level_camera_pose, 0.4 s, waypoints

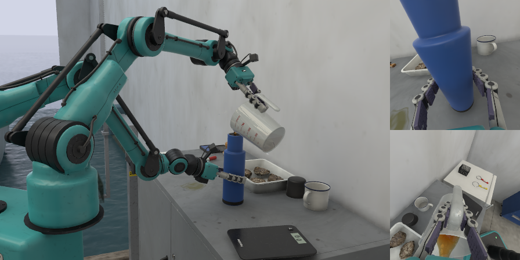R 221 222 1261, 51 64 -57, -75 0 -66, 16. L 150 491 1343, 81 36 47, 51 0 -86, 72. Camera 590, 0 23 97, 100 -2 0
R555556565551564443425500434016 L537623586581536547551500414072

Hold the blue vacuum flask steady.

R555555566552562441425499434000 L537623586581535547551500414063
